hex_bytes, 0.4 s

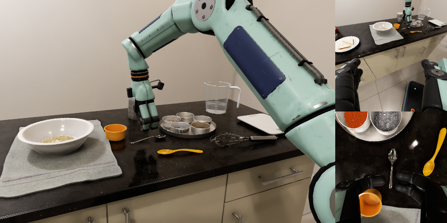R -70 333 840, 10 99 5, 42 0 -91, 22, tips 0 -23 158, 15 21 160, -15 21 160. L -244 161 146, -1 58 81, 100 -6 5, 152, tips 0 92 177, 15 -91 178, -15 -91 178. Camera 388, 1 31 95, 100 -3 0

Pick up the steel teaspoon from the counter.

7D2806874800800800DB2800800800800800800800800800800800800800800800000800800800800800800800800800
